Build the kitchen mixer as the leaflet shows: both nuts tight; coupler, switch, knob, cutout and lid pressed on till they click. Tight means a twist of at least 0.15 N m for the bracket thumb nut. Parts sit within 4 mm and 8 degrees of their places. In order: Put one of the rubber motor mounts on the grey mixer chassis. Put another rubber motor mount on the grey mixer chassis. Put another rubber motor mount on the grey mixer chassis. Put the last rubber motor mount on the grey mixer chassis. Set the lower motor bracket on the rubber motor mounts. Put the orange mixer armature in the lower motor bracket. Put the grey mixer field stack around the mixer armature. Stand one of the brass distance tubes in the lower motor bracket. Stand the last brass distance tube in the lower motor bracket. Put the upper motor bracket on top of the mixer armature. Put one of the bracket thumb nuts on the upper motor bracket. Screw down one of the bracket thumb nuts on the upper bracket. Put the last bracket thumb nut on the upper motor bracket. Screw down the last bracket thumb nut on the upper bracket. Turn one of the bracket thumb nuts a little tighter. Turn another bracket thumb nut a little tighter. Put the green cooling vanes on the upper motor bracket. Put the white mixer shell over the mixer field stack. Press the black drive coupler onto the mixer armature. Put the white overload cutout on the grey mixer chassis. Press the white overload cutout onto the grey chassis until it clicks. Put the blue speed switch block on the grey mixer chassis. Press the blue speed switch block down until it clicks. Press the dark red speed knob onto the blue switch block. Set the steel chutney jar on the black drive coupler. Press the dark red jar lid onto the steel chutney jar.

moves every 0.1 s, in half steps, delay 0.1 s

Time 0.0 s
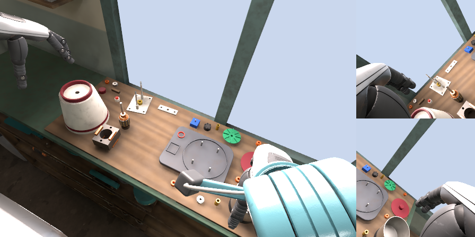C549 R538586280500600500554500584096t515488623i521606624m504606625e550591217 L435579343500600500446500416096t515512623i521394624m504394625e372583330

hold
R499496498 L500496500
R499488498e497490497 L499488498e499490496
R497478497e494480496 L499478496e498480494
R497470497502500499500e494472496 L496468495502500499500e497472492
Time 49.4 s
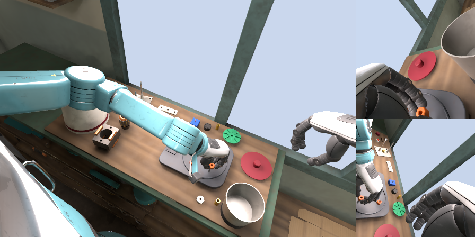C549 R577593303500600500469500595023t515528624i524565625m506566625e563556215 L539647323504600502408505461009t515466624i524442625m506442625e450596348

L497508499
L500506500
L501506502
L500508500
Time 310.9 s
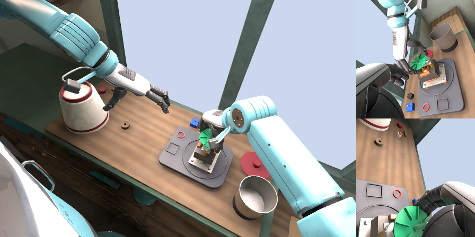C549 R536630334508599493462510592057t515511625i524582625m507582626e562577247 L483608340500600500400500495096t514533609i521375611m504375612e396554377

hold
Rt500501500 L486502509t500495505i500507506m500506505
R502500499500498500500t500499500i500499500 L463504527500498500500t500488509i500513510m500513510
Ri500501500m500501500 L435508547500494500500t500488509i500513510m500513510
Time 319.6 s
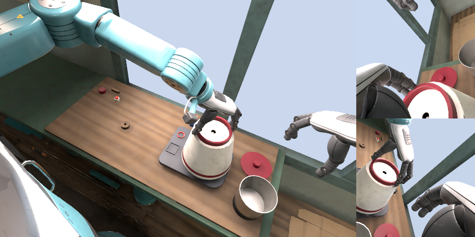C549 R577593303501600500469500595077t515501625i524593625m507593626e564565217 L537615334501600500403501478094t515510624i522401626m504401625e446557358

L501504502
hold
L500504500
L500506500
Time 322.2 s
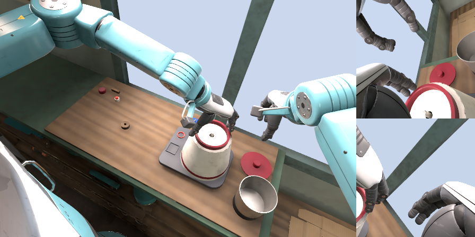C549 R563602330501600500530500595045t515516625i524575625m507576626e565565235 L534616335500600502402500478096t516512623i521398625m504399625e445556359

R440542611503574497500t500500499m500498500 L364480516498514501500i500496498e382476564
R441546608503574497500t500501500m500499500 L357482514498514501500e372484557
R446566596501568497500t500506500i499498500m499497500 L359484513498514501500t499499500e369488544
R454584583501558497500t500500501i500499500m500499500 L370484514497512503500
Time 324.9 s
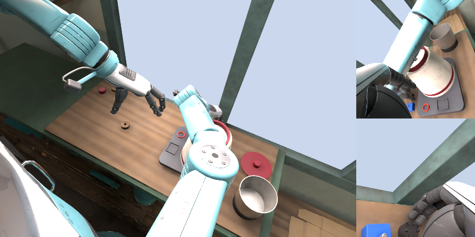C549 R543659371503600501592497539037t515521624i524573625m507573625e523592290 L483608340500600500400500495096t515515622i521396625m504391624e396550376

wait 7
Rt500505500i500495500m500495500
hold
Rt500505500i500495500m500495500
Rt500504500i500495500m500495500
Rt500504500i500496500m500496500
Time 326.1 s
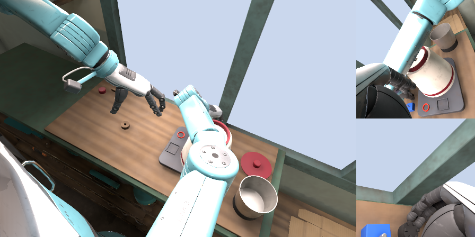C549 R543659371503600501592497539028t515525624i524568625m507568625e523592290 L483608340500600500400500495096t515515622i521396625m504391624e396550376

Rt500505499i500497499m500497499
Rt501513496i499494498m500494497
Rt502518494i499491497m499492496
R500492500t501516495i499492498m499493497
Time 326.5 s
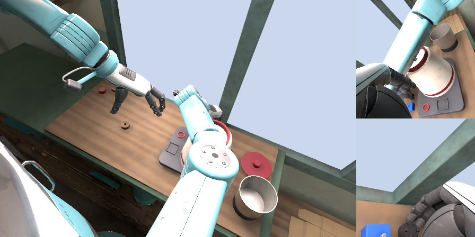C549 R543659371503600501592497539022t515528624i524565625m507565625e523592290 L483608340500600500400500495096t515515622i521396625m504391624e396550376

R500478500i499491498m499492498
R500456500
R498430501
R500404500t501514496m500493497
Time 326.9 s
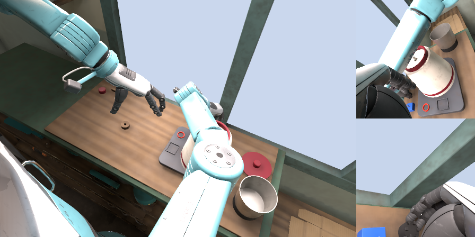C549 R542653371503600501592497539020t515529624i524565625m506564625e527588289 L483608340500600500400500495096t515515622i521396625m504391624e396550376

R500390500t501512497i499493498m500494498
R503386497500496500500t501511497i499494498m500495498e532438496
R504386492498492501500t501510497
R508398474498484501500t501509498i499495499m500496499
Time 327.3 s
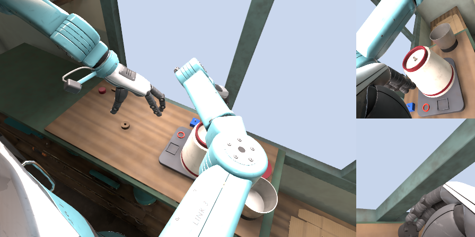C549 R543630371503600501591496541021t515529624i524565625m506564625e534576287 L483608340500600500400500495096t515515622i521396625m504391624e396550376

R508422442500472500500
R501448413500466500500
R486468395500470500500e580486406
R473484393498478501500t500508498i499496498m501497498e562492414
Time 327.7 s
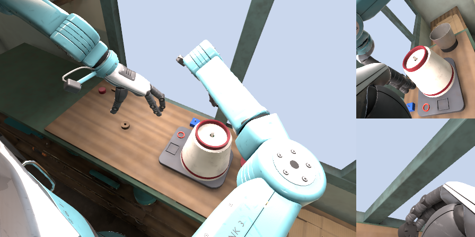C549 R544616360503600502583496555021t515529624i524565625m506564625e547572276 L483608340500600500400500495096t515515622i521396625m504391624e396550376

R470492398498482501500t500507498e548496423
R473502414499486503500i499496499
R481516437497490503500t501509498m500496499 L500500500
R487522462496494501500t501514496i499493498m499494498
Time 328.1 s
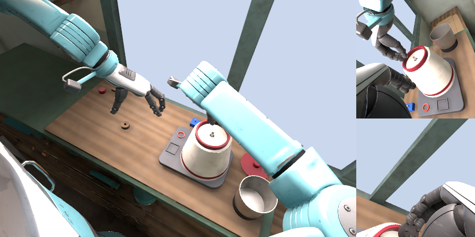C549 R538613338503600503574495567022t515528624i524565625m507565625e559572258 L483608340500600500400500495096t515515622i521395625m504391624e396550376

R492514484i499493498
hold
Rt501513497
hold
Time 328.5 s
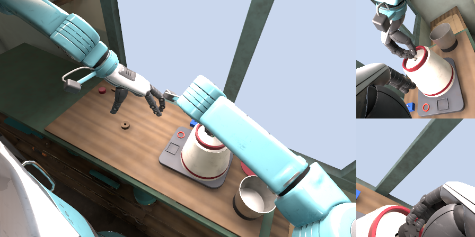C549 R536616335503600502573496568021t515529624i524565625m506564625e559573256 L483608340500600500400500495096t515515622i521395624m504391624e396550376

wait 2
Rt501511497
Rm500495498
Rt501510498i499494499
Ri499495499m500496499
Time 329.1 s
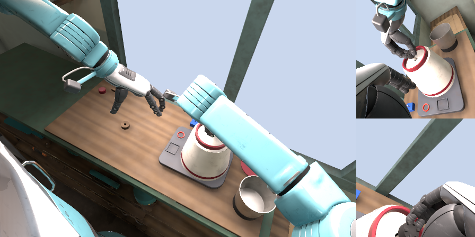C549 R536616335503600502573497568021t515529624i524565625m506564625e559573256 L483608340500600500400500495096t515515622i521395624m504391624e396550376

R500502500t501509498
R500506500501500502500t501509498
R499510498t501507498i500496499m500497499
R500514500
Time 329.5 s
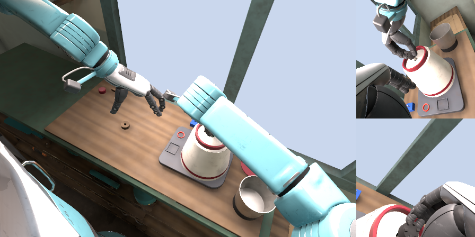C549 R536617335502600502573497568021t515528624i523565625m506565625e559573256 L483608340500600500400500495096t515515622i521395624m504391624e396550376

R500514500t500506498
hold
Rt501507498i499496499
Rt501509498m500496499
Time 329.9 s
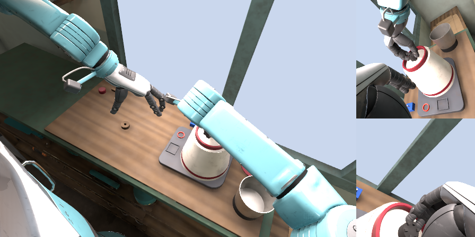C549 R536619335502600502573497568022t515528624i524565625m506565625e559574256 L483608340500600500400500495096t515515622i521395624m504391624e396550376

Rt501511498i499495499
Ri499494498m500495498
R500502500
R500508500t501509497i499495498m500496498
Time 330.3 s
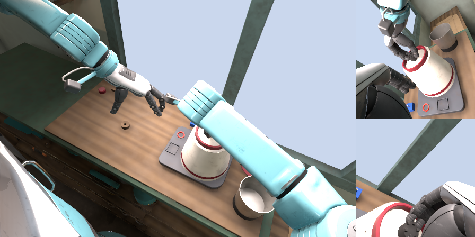C549 R536619335502600502573497568021t515529624i524564625m506564625e559574256 L483608340500600500400500495096t515515622i521395624m504391624e396550376

R500516500t501508498i499496499m500497499
R500518500
R500514500t501510498i499495499m500496499
R499512498t501511498i499494499
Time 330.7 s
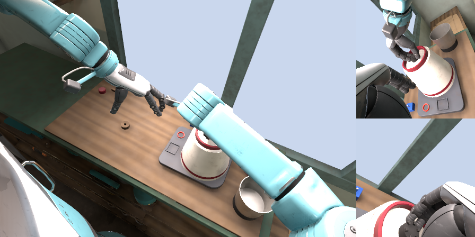C549 R536620335502600503573497568021t515528624i523565625m506564625e559575256 L483608340500600500400500495096t515515622i521395624m504391624e396550376

R499512498t501511497
hold
Rt501510498
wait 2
Rt501509498i499495499
Rt501508498m500497499
hold
Rt501507498
hold
R500506500t501509498
R500500500t501511498i500494498m500496499
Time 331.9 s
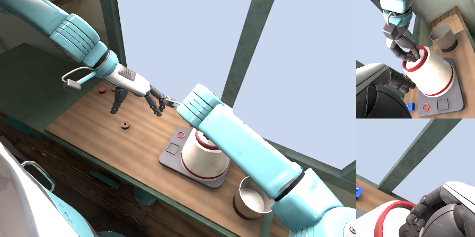C549 R536621335502600503573496568021t515528624i523564625m506564625e559576256 L483608340500600500400500495096t515515622i521394624m504391624e396550376

R500498500t501512497
Rt501511497i499494498
Rt501510498
hold
Rt501509498
Rt501508498i499495499m500497499
R501502502t500504499i500498499m500498499
R501506502t500499500i500501500m500501500
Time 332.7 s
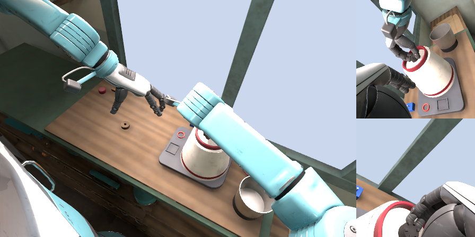C549 R536620335502600502573497568021t515529624i523565625m506565625e559575256 L483608340500600500400500495096t515515622i521394624m504391624e396550376

hold
R502502499t500498500i500502500m500502500
R502482499t500498500i500502500m500503500
R500458500t500496500i500504500m500504500e503474501
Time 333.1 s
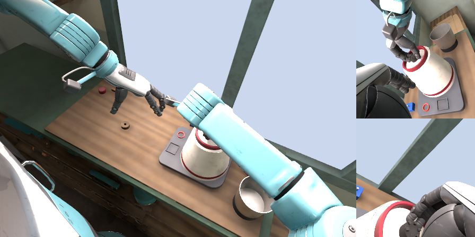C549 R536621335502600502573497568025t515527624i524566625m506566625e559576256 L483608340500600500400500495096t515515622i521394624m504391624e396550376

R497460499t500497500e503474501
R500480500
R500496500
hold
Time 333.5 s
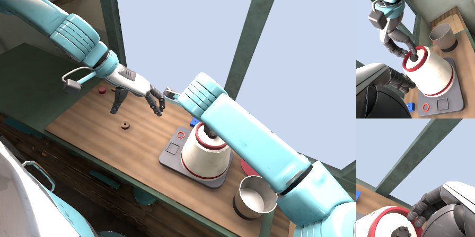C549 R536614335502600502573497568032t514523624i524570625m506570625e559572256 L483608340500600500400500495096t515515622i521394624m504391624e396550376

hold
hold
Rt501506500i500495500m500495500
Rt501512500i500489500m500489500
Rt500512500i500488500m500488500
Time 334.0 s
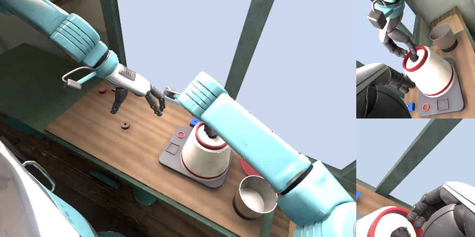C549 R536614335502600502573497568023t515528624i524566626m506565625e559572256 L483608340500600500400500495096t515515622i521394624m504391624e396550376

Rt500507498i500497499m500497499
Rt500501500i500498500m500499500
Rt500500499i500499500m500499500
Rt501511497i499492498m500493498
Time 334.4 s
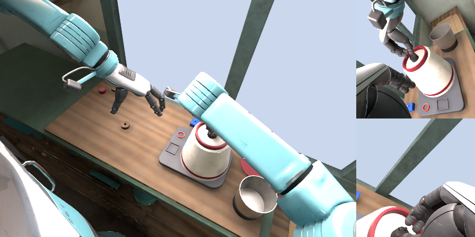C549 R536614335502600502573497568011t515534624i524560625m506561625e559572256 L483608340500600500400500495096t515515622i521394624m504391624e396550376

Rt500500501i500498500m500498500
Rt500501500i500498500m500499500
Rt501508497i499495498m500495498
R500504500t500499500i501500500m500500501
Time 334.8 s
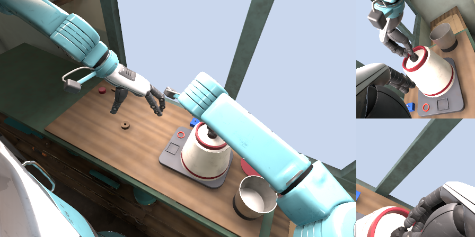C549 R536614335502600502573497568002t516539623i523555625m506556624e559572256 L483608340500600500400500495096t515515622i521393624m504391624e396550376

R500512500501500497500t501506498i500498499m500497499
R498516501t499494503i501504502m500504502
R498514501
R500510500m500503501
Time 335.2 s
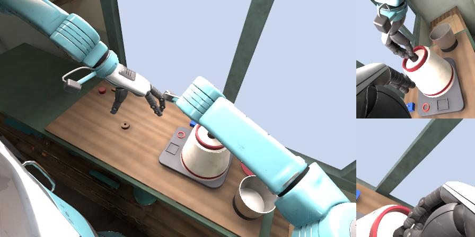C549 R536616335503600503573496568000t515540623i524557625m506555624e559573257 L483608340500600500400500495096t515515622i521393624m504391624e396550376

R499514498t500495501
R499516498t500494502m500504502
Rt499493502
R499510498t499492502m501505503
R499504498t499491502m501506504
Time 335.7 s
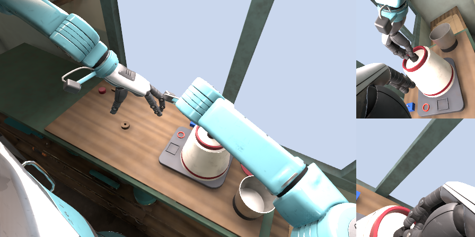C549 R536617335504600504573495568000t515541623i524557626m506554623e559573256 L483608340500600500400500495096t515515622i521393624m504391624e396550376

R499500498m501507504
R499498496t499490502
R499494496t499490502m500507503
R499488498t499490502m500503501
